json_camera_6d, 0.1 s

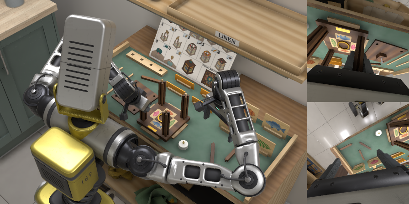R 215 82 1261, 0 69 73, -57 -59 56, 110. L -35 21 1544, 33 32 89, -76 -48 45, 22. Base. Camera 1235, 0 -69 -73
{"right": {"position": [0.215, 0.082, 1.261], "rotation": [-0.820, 0.418, -0.391, -0.572, -0.595, 0.564], "gripper": 0.110}, "left": {"position": [-0.035, 0.021, 1.544], "rotation": [-0.565, 0.821, -0.084, -0.757, -0.475, 0.449], "gripper": 0.022}, "base": [0.000, 0.000, 0.000]}

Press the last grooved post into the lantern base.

{"right": {"position": [0.216, 0.082, 1.261], "rotation": [-0.820, 0.417, -0.392, -0.572, -0.595, 0.564], "gripper": 0.110}, "left": {"position": [-0.035, 0.022, 1.546], "rotation": [-0.565, 0.820, -0.086, -0.757, -0.475, 0.449], "gripper": 0.000}, "base": [0.000, 0.000, 0.000]}
